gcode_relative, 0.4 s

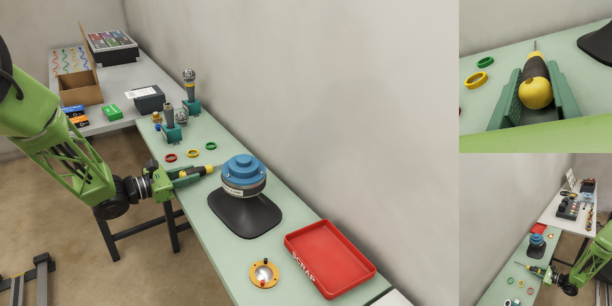R 1063 67 16, 78 -63 -6, -63 -78 0, 33. Base. Camera 504 -286 530, 75 33 -57, 39 -92 -2

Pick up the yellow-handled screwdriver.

G91 G1 X0.5 Y0.7 Z15.4 A0.3 B-0.3 C-0.2 S0.0
